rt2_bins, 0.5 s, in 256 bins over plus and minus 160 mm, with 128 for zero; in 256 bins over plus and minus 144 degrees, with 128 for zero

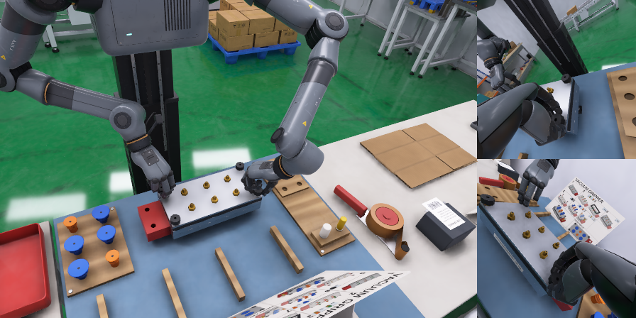R 306 -77 101, -1 2 -100, 96 28 0, 19, tips 17 28 123, 25 63 124, 6 64 124, -14 43 56. L 423 179 103, 1 0 -100, 81 59 1, 19, tips 17 -29 123, 25 -64 124, 6 -64 124, -14 -43 57. Base. Camera 937 -230 821, -62 39 -68, 46 88 9

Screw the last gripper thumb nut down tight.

0 129 126 127 128 128 72 243 127 116 131 129 133 129 128 134 130 128 128 128 130 127 128 128 128 73 242 127 140 132 129 122 130 128 121 131 128 128 128 128 128 128
